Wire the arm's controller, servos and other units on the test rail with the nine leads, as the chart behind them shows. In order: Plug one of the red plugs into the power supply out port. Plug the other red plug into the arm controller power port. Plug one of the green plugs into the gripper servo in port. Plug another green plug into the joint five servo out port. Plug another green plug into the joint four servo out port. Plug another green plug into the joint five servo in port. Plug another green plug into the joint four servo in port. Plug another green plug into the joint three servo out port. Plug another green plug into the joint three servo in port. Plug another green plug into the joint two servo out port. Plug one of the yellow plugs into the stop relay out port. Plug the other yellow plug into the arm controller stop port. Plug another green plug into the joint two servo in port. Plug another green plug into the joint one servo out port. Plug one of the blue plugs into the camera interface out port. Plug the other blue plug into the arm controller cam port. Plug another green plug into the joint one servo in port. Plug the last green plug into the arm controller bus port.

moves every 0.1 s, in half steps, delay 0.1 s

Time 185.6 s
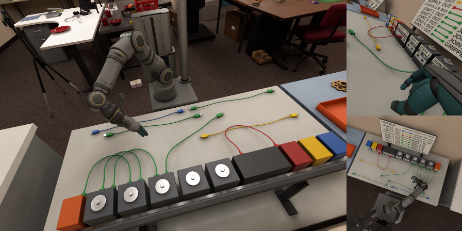C546 R453632356525593525574498432016t513520604i513559605m505537562e448568430

R467502543524540472500
R483502520512522484500
R496500507
hold
hold
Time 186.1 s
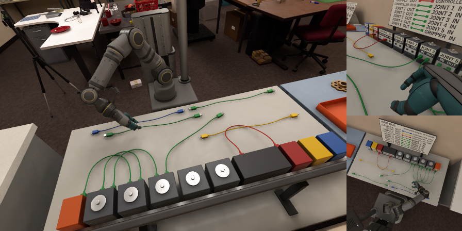C546 R447632366549582529553499415016t513520604i513559605m505537562e446567435

hold
B500502500
B500509500
B500520500
B499532500
